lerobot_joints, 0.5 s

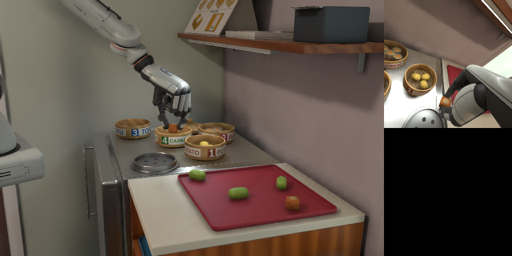R joints 17 3 126 -54 28 63, 556 -201 138, 2 1 -100, 67 -74 0, 10, tips 22 44 177, 22 88 178, 10 63 91, -15 60 81, -31 58 74. Torso joints 536. Base. Camera -117 -1175 440, 59 77 -26, 79 -61 0
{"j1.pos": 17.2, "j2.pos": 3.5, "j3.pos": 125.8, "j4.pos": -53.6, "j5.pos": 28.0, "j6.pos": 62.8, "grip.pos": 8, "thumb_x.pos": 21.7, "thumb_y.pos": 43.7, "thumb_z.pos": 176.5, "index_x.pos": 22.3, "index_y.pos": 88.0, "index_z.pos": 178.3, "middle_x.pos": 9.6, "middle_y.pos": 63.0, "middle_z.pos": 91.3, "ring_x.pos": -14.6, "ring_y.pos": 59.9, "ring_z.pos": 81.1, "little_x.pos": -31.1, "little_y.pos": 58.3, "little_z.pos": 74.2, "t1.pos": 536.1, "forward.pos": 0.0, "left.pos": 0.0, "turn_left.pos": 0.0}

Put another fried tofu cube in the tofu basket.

{"j1.pos": 3.1, "j2.pos": 2.7, "j3.pos": 128.3, "j4.pos": -58.2, "j5.pos": 29.3, "j6.pos": 80.0, "grip.pos": 0, "thumb_x.pos": 22.3, "thumb_y.pos": 49.0, "thumb_z.pos": 175.4, "index_x.pos": 23.0, "index_y.pos": 82.3, "index_z.pos": 177.0, "middle_x.pos": 9.5, "middle_y.pos": 63.1, "middle_z.pos": 91.3, "ring_x.pos": -14.9, "ring_y.pos": 60.4, "ring_z.pos": 80.7, "little_x.pos": -30.5, "little_y.pos": 58.2, "little_z.pos": 74.2, "t1.pos": 536.1, "forward.pos": -0.1, "left.pos": -0.1, "turn_left.pos": 0.0}
